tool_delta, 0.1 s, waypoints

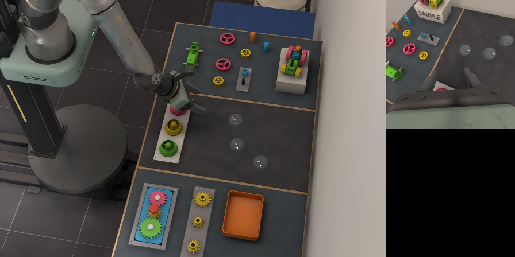R -16 1439 1015, 62 77 17, 27 0 -96, 66. Base. Camera 1514, -2 84 54, 100 2 0

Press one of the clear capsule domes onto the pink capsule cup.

R532524526502502498505 B500500500
